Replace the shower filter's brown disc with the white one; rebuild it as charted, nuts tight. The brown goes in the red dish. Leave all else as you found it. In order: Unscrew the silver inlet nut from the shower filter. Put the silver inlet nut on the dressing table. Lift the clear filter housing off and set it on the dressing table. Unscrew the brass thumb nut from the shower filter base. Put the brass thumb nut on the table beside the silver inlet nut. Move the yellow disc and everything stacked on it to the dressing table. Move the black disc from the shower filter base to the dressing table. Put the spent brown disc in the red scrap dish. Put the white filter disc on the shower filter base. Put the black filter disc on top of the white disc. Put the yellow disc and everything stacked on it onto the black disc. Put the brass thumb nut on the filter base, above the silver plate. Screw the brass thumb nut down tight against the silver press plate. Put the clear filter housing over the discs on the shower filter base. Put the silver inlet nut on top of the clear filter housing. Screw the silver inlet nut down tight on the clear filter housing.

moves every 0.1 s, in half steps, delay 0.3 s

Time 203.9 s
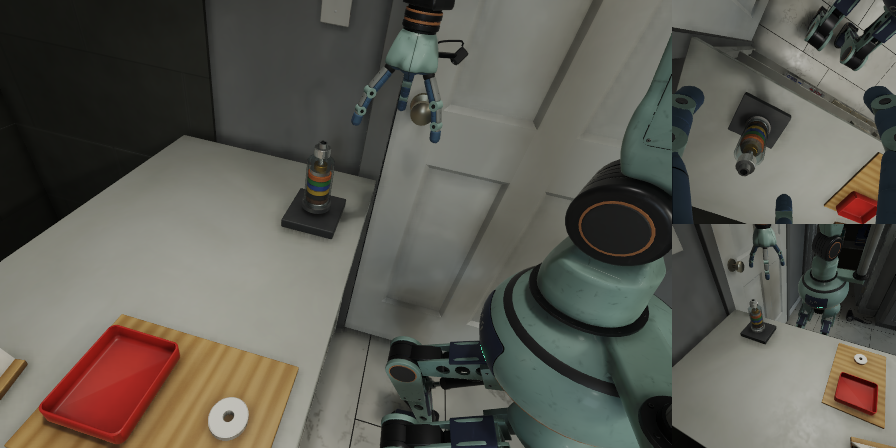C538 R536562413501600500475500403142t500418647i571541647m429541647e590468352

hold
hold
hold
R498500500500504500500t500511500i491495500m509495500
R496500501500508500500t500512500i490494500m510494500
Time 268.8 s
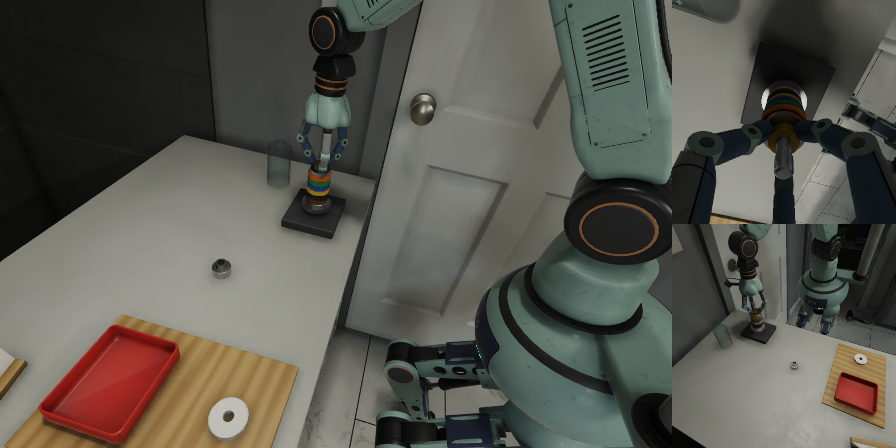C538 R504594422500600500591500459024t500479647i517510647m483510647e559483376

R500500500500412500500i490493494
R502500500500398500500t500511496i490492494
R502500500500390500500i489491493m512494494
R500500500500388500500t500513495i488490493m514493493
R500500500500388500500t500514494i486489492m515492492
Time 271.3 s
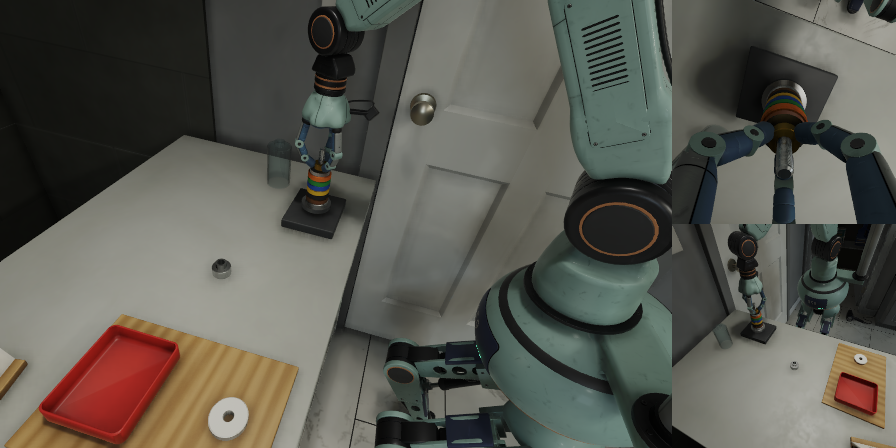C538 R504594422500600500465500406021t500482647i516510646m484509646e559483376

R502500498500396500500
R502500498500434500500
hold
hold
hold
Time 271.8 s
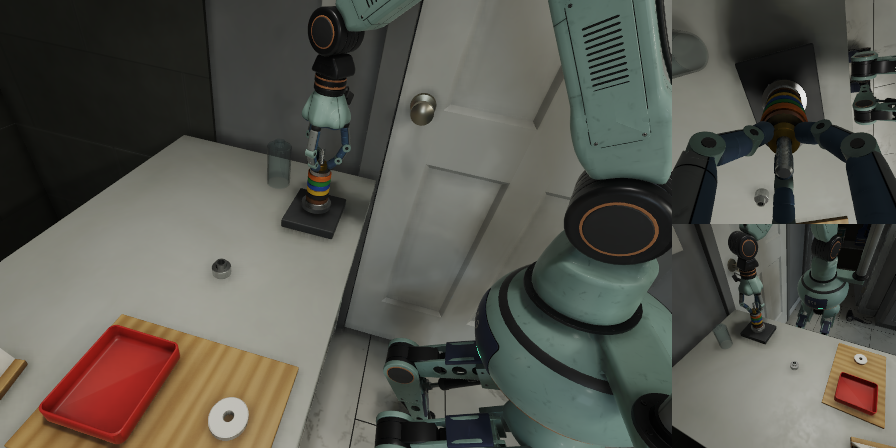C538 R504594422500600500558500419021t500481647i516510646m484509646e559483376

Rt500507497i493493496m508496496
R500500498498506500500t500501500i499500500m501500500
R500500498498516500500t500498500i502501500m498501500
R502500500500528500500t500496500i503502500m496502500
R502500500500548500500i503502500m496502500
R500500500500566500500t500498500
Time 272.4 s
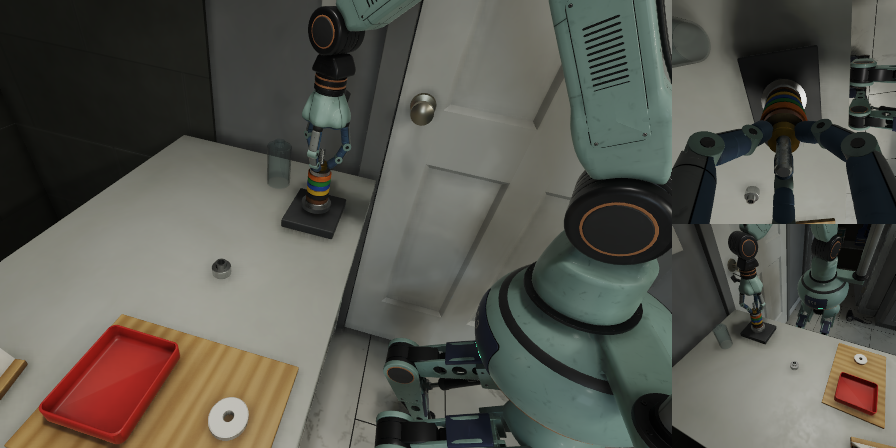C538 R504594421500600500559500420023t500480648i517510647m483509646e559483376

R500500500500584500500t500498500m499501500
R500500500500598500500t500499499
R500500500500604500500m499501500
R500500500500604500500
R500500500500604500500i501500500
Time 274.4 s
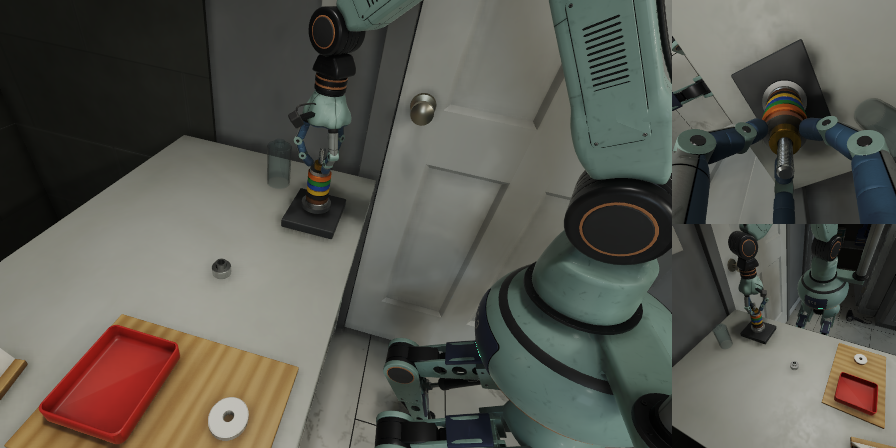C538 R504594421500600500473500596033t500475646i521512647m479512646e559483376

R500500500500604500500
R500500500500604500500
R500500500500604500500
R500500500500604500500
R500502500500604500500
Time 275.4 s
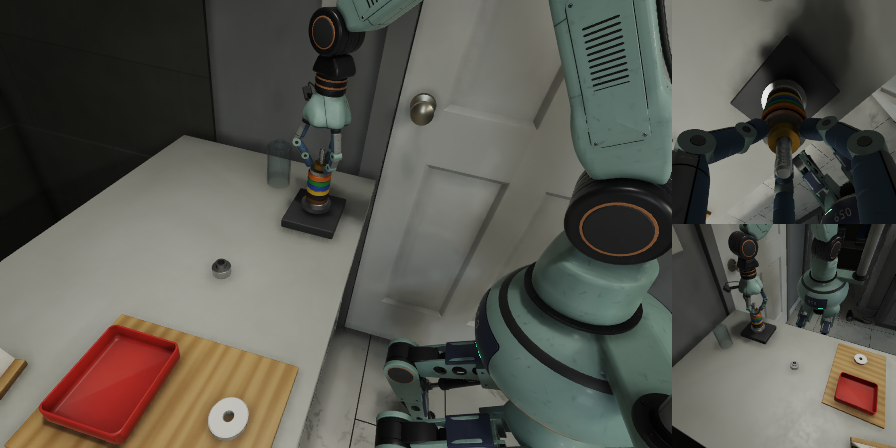C538 R504594422500600500599500488033t500475646i521512647m479512646e559483376

hold
hold
R500500500500498500500t500505500i495497500m504498500
R500500500500496500500
R500500500500494500500i495497500m504498500
R500500500500490500500t500502500i499500499m504498500
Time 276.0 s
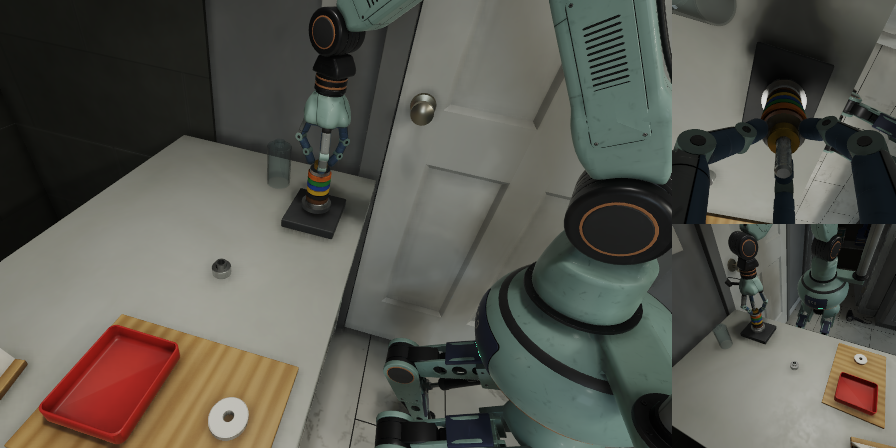C538 R504594422500600500588500453033t500475646i521512647m479512646e559482376

R500500498500478500500t500499500m504498500
R500500498500466500500m504497500
R500500500500448500500t500504498i494496498m503498498
R500500500500430500500t500510496i488493495m508496495
R500500500500412500500t500512496i486491494m511495494
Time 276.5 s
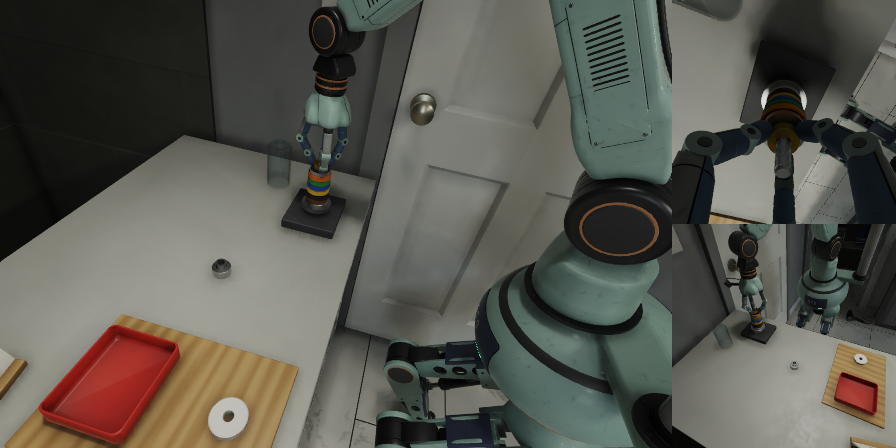C538 R504594422500600500593500462025t500479647i518511647m483510647e559482376

R500500500500398500500t500509496i489491494m511497494
R500500500500390500500t500509497i488490494m512497495
R500500500500388500500t500510496i487489493m514496494
R500500500500390500500t500511495i485488491m515495492
R500500500500390500500t500512495i484487491m516494492
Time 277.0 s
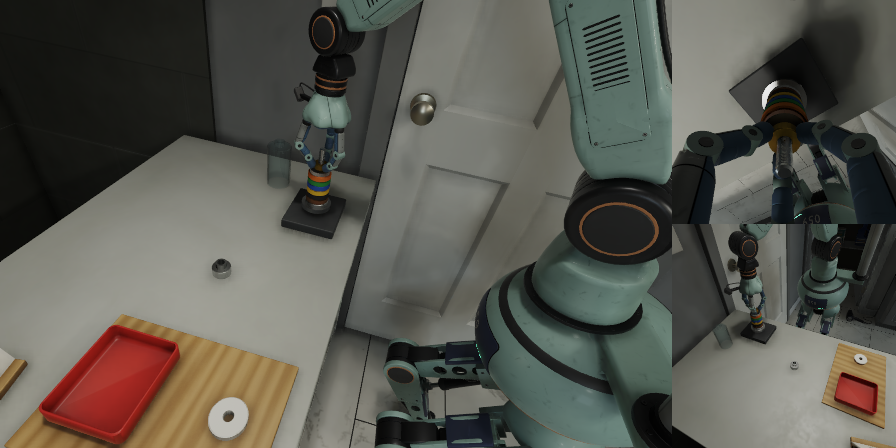C538 R504594421500600500595500531021t500481646i516511646m484508646e559482376

R500500500500388500500
R498500500500388500500m516495492
R498500500500390500500
R498500500500388500500
R498500500500390500500i486486491m517495492
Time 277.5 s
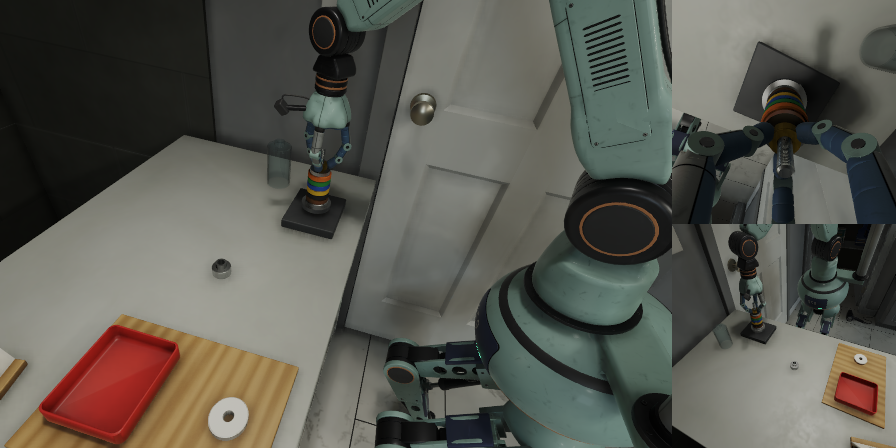C538 R504594421500600500521500598021t500482646i516511646m484508646e559482376

R498500498500388500500
R498500498500388500500
R498500498500390500500
R498500498500388500500
R498500498500388500500m518496492
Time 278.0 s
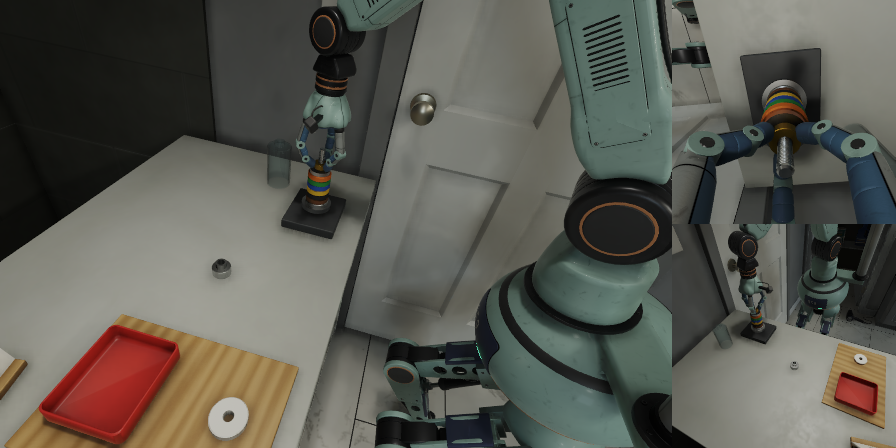C538 R504594422500600500427500568021t500482646i516511646m484508646e559482376

R500500498500390500500
R501500496500388500500
R501500496500388500500
R501500496500390500500
R501500496500390500500
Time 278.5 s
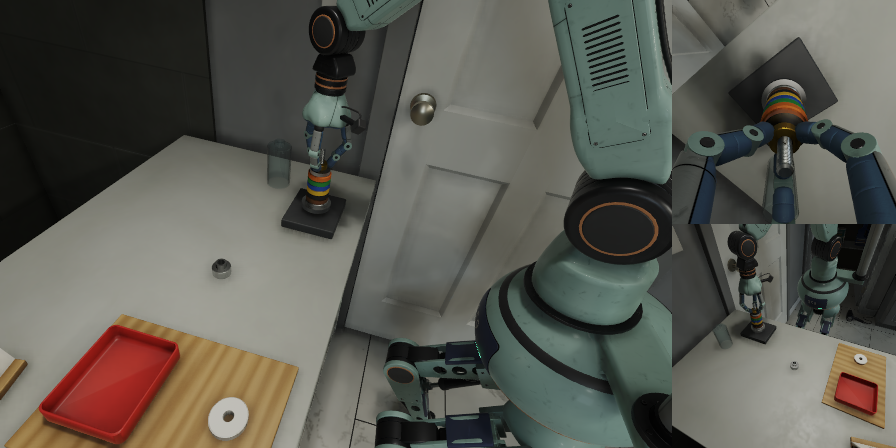C538 R504594422500600500404500472021t500482646i516510646m484508646e559483376

R503500496500388500500
R503500496500388500500
R502500498500388500500t500512494i485486491m518497491
R502500498500388500500
R502500498500394500500
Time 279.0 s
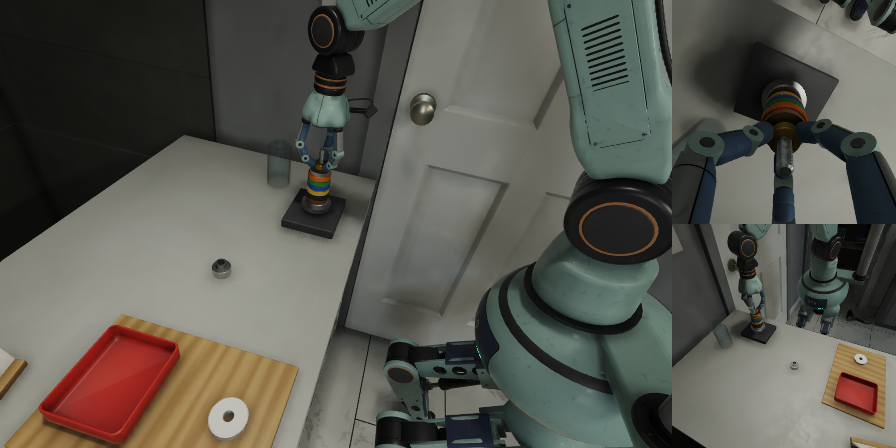C538 R503594422500600500475500403021t500481646i516510646m485508646e559483376

R502500498500436500500
R504500501500476500500
hold
hold
R500500500500500500500
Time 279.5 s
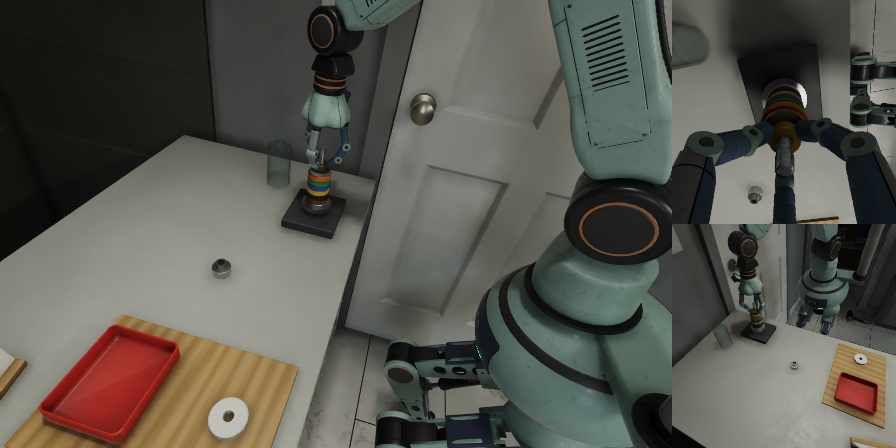C538 R503594421500600500560500420021t500481646i517509647m486509646e559483376

Ri484488491m516496492
hold
hold
R502500500500504500500t500510495i486490492m513496493
R504500501500506500500t500504498i494496497m506498497
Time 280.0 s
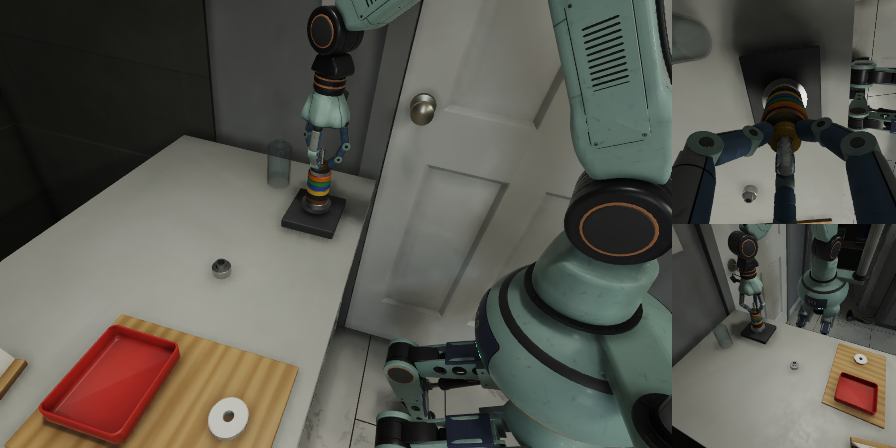C538 R503594421500600500563500422021t500481646i518509647m486509646e559483376

R504500501500514500500t500499500i501500500m499500500
R504500501500528500500t500498500i502501500m498502500
R502500500500548500500t500496500i504502500m497503500
R502500500500566500500
R500500500500586500500
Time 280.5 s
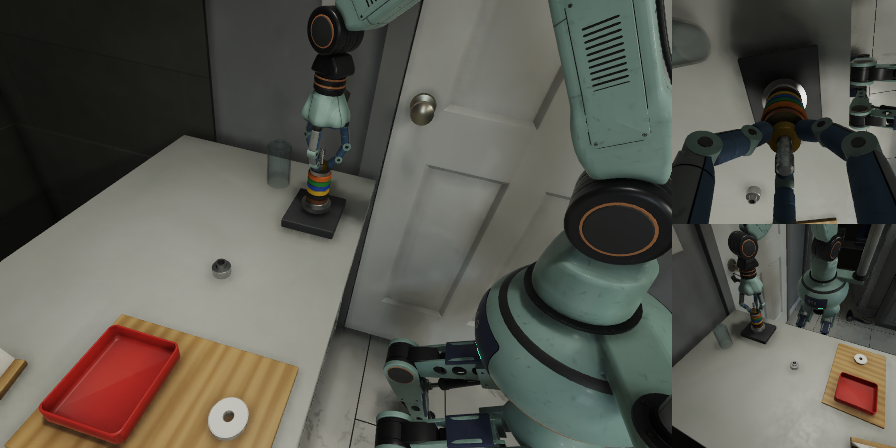C538 R503594421500600500558500419023t500480646i518509647m485509646e559483376

R500500500500598500500i501501500m498501500
R500500500500602500500i500501500m497500500
R500500500500604500500
R500500500500606500500
R500500500500606500500
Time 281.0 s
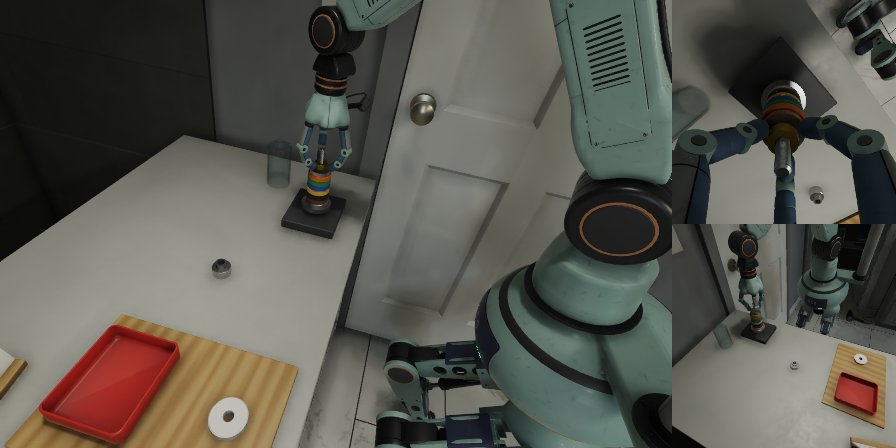C538 R504593421500600500495500400031t500476646i522511647m482512646e559482376

R500500500500606500500
R500500500498604500500m500500501
R498500500498604500500
R500502500500606500500
R500500500500604500500
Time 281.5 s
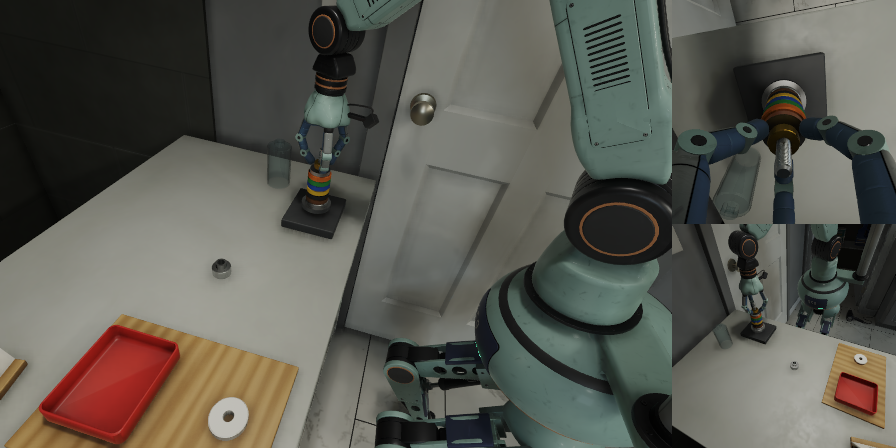C538 R504593422500600500415501448032t500476646i522512647m479512646e559482376

R500500500500604500500
R500500502500604500500
R500500500500604500500
R500500500500604500500
R500500500500606500500
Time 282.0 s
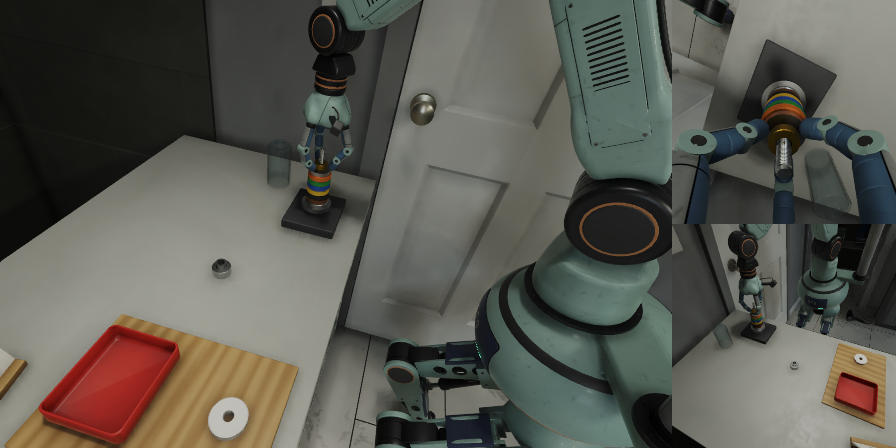C538 R504594421500600500409500541032t500476646i522512647m479512647e559483376

R500500500500604500500
R500500500500606500500
R500500500500604500500
R500500500500604500500
R500500500500604500500
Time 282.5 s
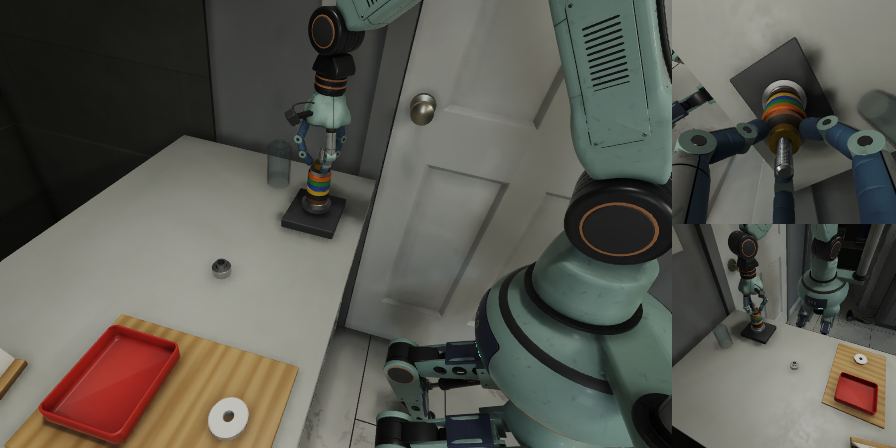C538 R504594422500600500483500599032t500476646i522512647m479512647e559483376

R500500500500604500500
R500500500500606500500
R500500500500606500500
R500500500500604500500
R500500500500604500500
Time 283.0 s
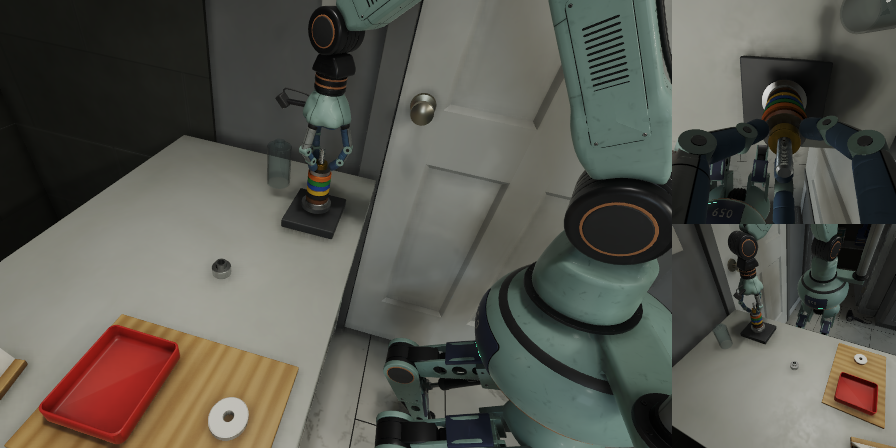C538 R504594422500600500572500569032t500476646i522512647m479512647e559483376

R500500500500604500500
R500500500500598500500
R500500500500562500500
R500500500500522500500
hold
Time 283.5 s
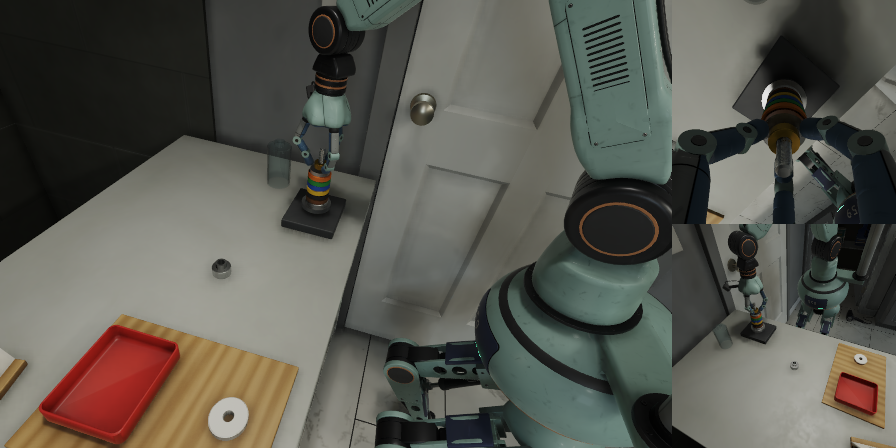C538 R504594422500600500598500480032t500476646i522512647m479512647e559483376

hold
R500500500500496500500t500504501i495498500m505497500
hold
R500500500500494500500t500505500i495497500m505497500
R500500500500488500500t500506500i495497500m505497500
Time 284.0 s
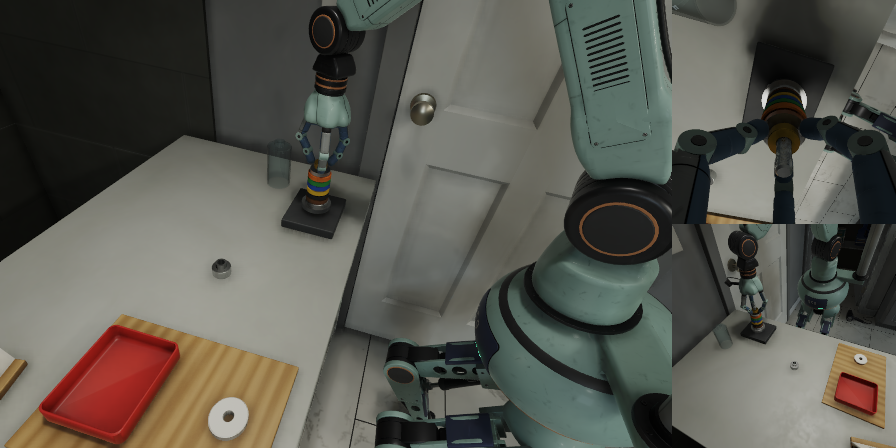C538 R504594422500600500588500453032t500476646i522512647m479512647e559482376

R500500500500478500500t500504499i496498498m504498498
R500500500500466500500t500508496i490494494m511494494
R500500500500448500500t500512493i484490490m517491490
R500500500500432500500t500514493i483489490m518491490
R500498498500414500500t500513494
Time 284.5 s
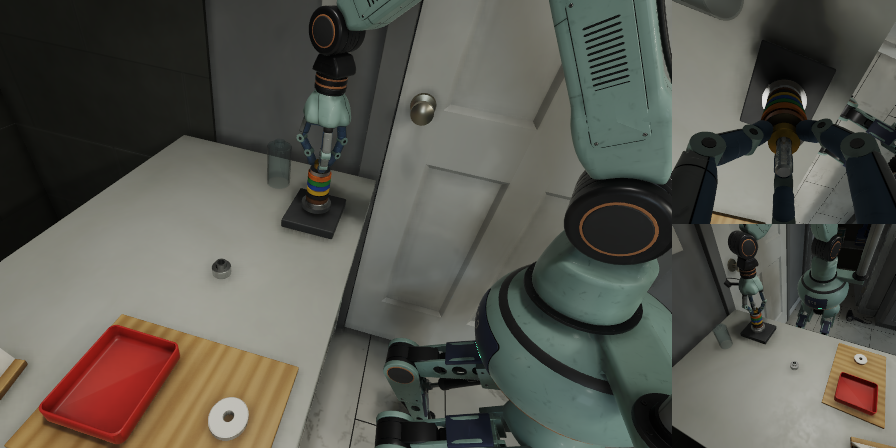C538 R504593422500600500593500463023t500481648i517511648m483509648e559482376

R500498498500398500500i484490491
R500498500500390500500
R500498500500388500500
R500498500500388500500
R500498498500388502500
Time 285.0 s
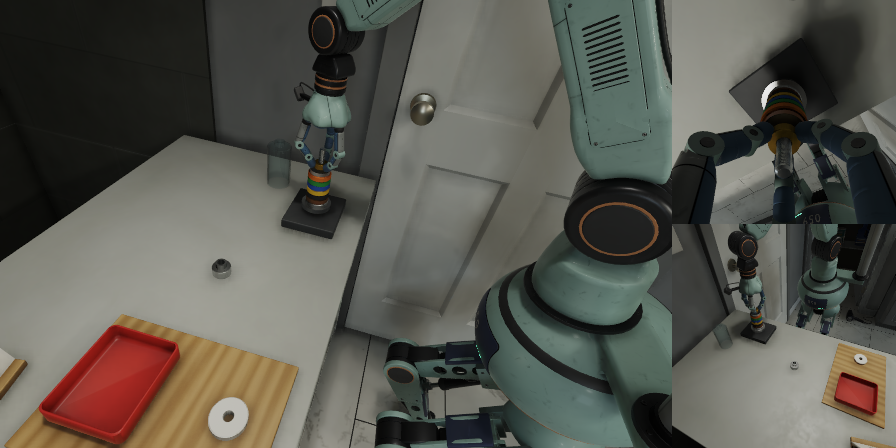C538 R504594422500600500595500531021t500481646i517510646m484509647e559483376

R500498498500388502500
R500498500500390500500
R500498500500388500500
R500498500500388500500
R500498500500390500500
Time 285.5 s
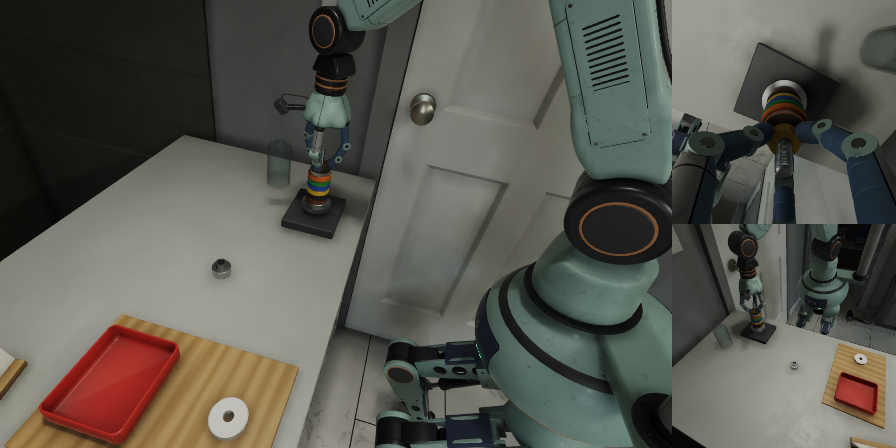C538 R504594422500600500522500598021t500482646i517510646m484509647e559482376

R500498498500388500500
R500498498500388500500
R500498500500390500500
R500498500500388500500
R500498500500390502500
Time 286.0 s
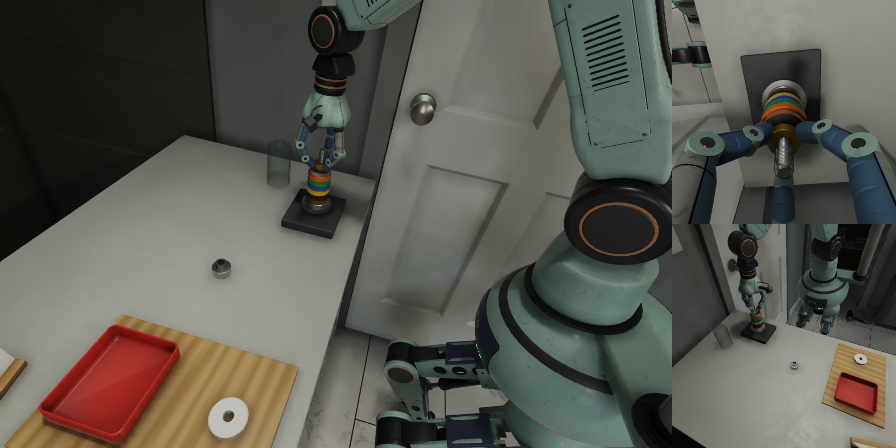C538 R504594422500600500427500568021t500482646i516510646m484509647e559483376

R500498498500390500500
R500498498500388500500
R500498500500388500500
R500498500500388500500
R500498500500388500500
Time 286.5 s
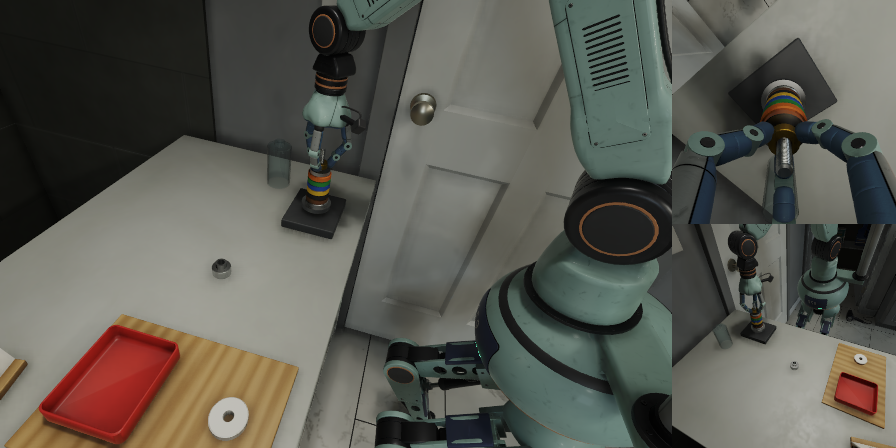C538 R504593422500600500404500472021t500482646i516510646m484509647e559482376

R500498500500388500500
R500498498500390500500
R500498498500390500500
R500498500500390502500
R500498500500396502500
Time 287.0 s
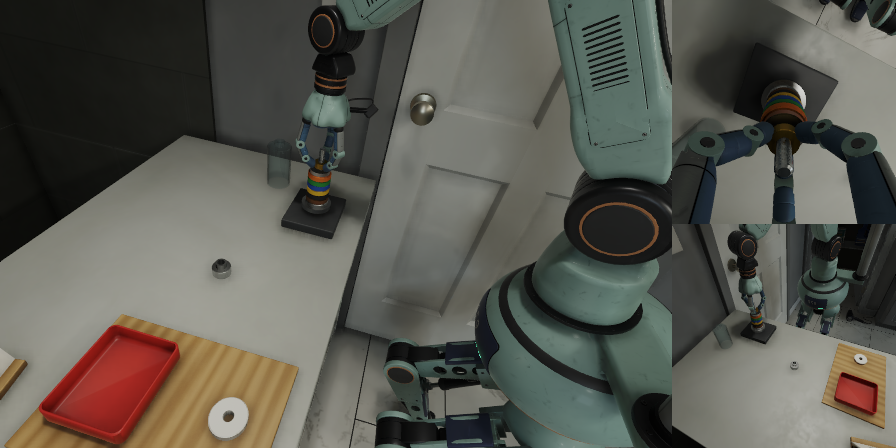C538 R504593422500600500476500403021t500482646i516510646m484509647e559483376

R500498500502434500500
hold
R500498498500496500500i485489491
hold
hold
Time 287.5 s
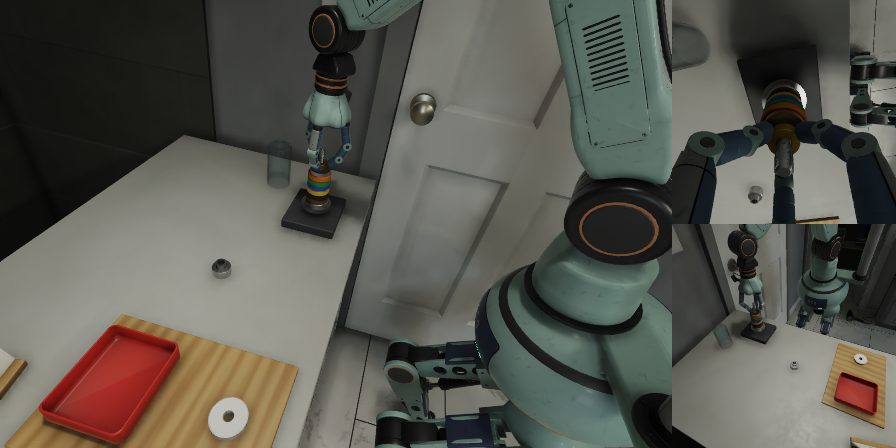C538 R504593422500600500561500420021t500482646i516510646m484509647e559482376

R500498500500502500500t500510496i488492494m513493493
R500498500500506500500t500503499i496497498m505498498
R500498500500514500500t500499500i501501500m499500500
R500500500500526500500t500497500i502502500m497501500
R500500500500546500500t500496500i503503500m496502500
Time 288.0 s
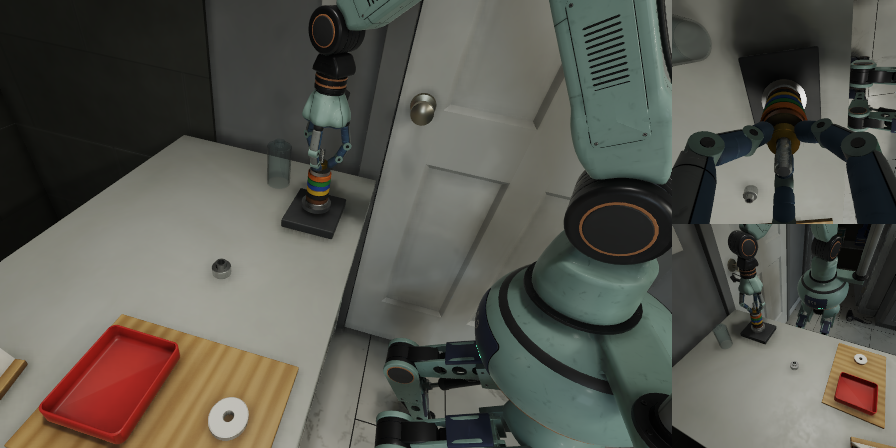C538 R504593422500600500562500421021t500481647i517509646m484509647e559482376

R500500500500568500500
R500500500500586500500i502501500
R500500500500598500500m498501500
R500500500498604500500
R500500500498606500500t500499500
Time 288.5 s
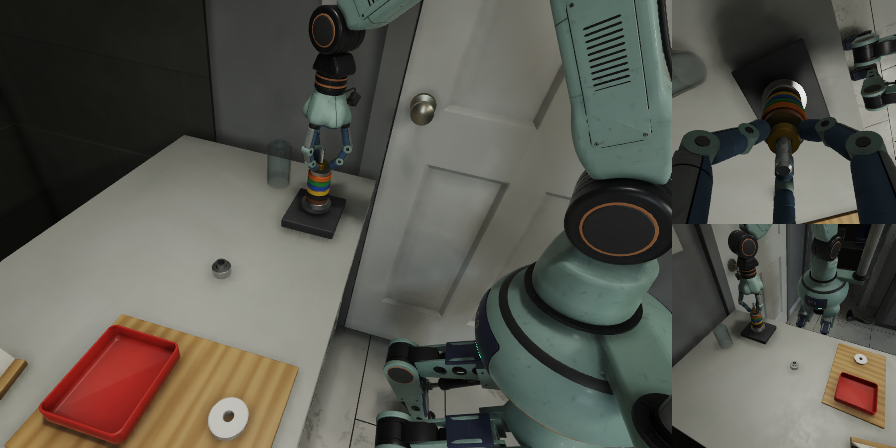C538 R504593422500600500531500405030t500477647i520512647m481511647e559482376

R500500500500604500500
R500500500500604500500
R500500500500604500500
R500500500498604500500
R500500500498604500500
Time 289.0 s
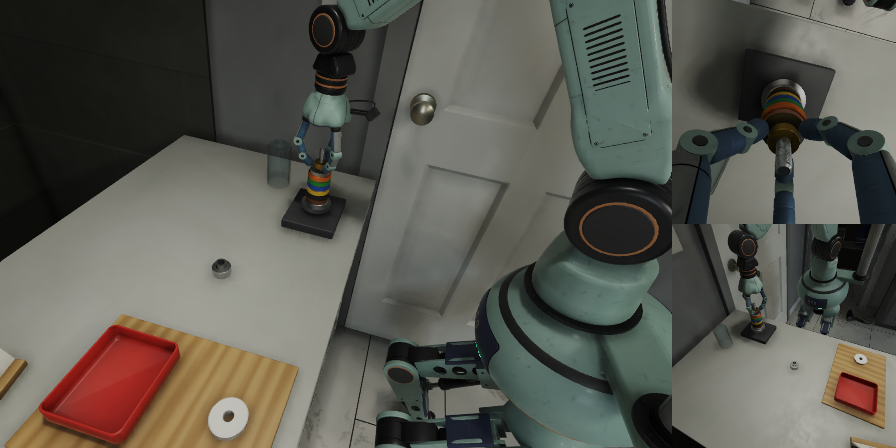C538 R504593422500600500440500420033t500476647i521512647m479512647e559482376

R500500500500604498500
R500500500500604498500
R500500500500606500500
R502500500500606500500
R500500500500604500500
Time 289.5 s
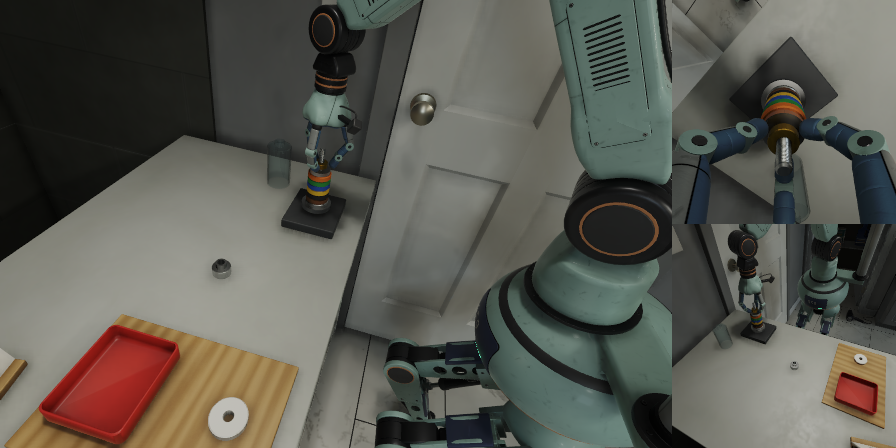C538 R504593422500600500400500503033t500475647i521512647m479512647e559482376

R500500500500604500500
R500500500500606500500
R500500500500604500500
R500500500500602502500
R500500500500604500500
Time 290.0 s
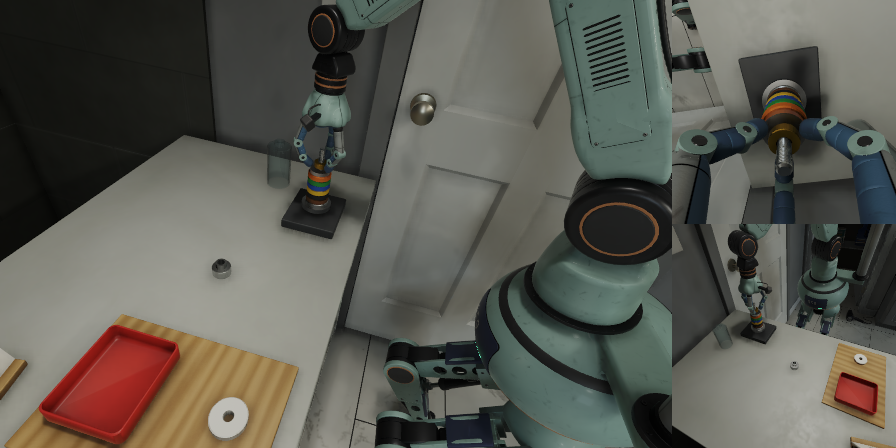C538 R504593422501600500447500585033t500475647i521512647m479512647e559482376

R500500500500604500500
R500500500500604500500
R500500500500598500500
R500500500500560500500
R500500500500522500500
